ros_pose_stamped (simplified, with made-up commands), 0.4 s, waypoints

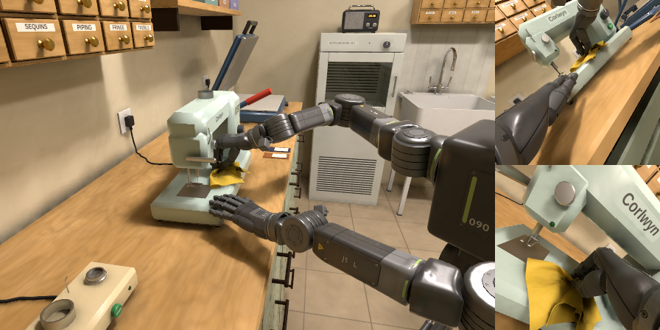R 370 -626 978, 33 -32 -89, 64 -62 46, 0, tips 14 39 124, 22 49 125, 4 48 126, -12 47 122, -28 49 109. L 423 -407 894, 11 -52 -84, -16 83 -54, 29, tips 55 -104 74, 27 -143 96, 5 -153 102, -18 -145 98, -39 -121 88. Camera 773 150 1358, -51 -77 -39, -83 56 -1
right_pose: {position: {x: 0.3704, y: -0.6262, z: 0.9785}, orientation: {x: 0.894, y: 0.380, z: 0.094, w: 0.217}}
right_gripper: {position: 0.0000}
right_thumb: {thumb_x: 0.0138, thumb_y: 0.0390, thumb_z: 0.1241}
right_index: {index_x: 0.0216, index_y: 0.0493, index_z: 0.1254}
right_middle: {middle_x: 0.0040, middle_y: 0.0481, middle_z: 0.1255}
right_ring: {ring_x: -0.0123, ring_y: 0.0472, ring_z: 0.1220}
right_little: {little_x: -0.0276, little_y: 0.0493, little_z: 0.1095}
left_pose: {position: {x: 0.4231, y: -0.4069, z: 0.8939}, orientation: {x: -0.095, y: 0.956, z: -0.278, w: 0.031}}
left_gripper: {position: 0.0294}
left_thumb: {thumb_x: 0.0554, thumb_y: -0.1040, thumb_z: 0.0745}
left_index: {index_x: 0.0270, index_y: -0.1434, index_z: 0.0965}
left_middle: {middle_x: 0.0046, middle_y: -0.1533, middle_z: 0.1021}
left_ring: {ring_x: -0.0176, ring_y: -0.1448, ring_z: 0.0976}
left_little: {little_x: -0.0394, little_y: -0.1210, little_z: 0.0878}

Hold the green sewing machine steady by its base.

right_pose: {position: {x: 0.3707, y: -0.5939, z: 0.9727}, orientation: {x: 0.895, y: 0.379, z: 0.091, w: 0.215}}
right_thumb: {thumb_x: 0.0213, thumb_y: 0.0798, thumb_z: 0.1004}
right_index: {index_x: 0.0182, index_y: 0.0252, index_z: 0.1126}
right_middle: {middle_x: 0.0052, middle_y: 0.0358, middle_z: 0.1186}
right_ring: {ring_x: -0.0123, ring_y: 0.0479, ring_z: 0.1220}
right_little: {little_x: -0.0275, little_y: 0.0492, little_z: 0.1095}
left_pose: {position: {x: 0.4233, y: -0.4036, z: 0.8790}, orientation: {x: -0.099, y: 0.964, z: -0.247, w: 0.026}}
left_gripper: {position: 0.0146}
left_thumb: {thumb_x: 0.0553, thumb_y: -0.1041, thumb_z: 0.0744}
left_index: {index_x: 0.0263, index_y: -0.1304, index_z: 0.1090}
left_middle: {middle_x: 0.0053, middle_y: -0.1470, middle_z: 0.1088}
left_ring: {ring_x: -0.0179, ring_y: -0.1363, ring_z: 0.1060}
left_little: {little_x: -0.0405, little_y: -0.1233, little_z: 0.0845}
